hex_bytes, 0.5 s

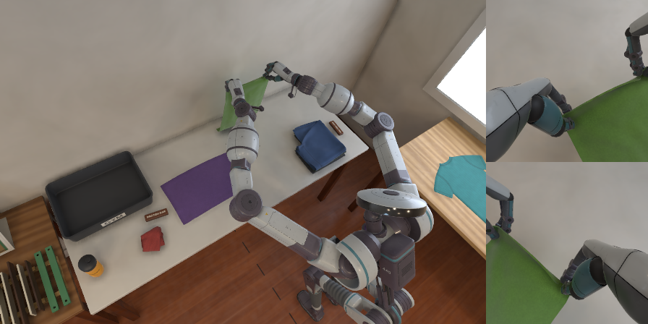R 229 1147 1326, -53 70 47, -53 -71 46, 0, tips 19 44 154, 30 62 155, 5 63 155. L 31 1144 1194, -28 70 66, 26 72 -65, 0, tips 25 -47 154, 33 -67 156, 5 -58 153. Base. Camera 1546, 7 84 54, 100 -8 0

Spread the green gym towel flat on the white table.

8B84817E085E7F880AFFF800800800800800800800800800890B777CA7977FB800FFF800800800800800800800800800800800800
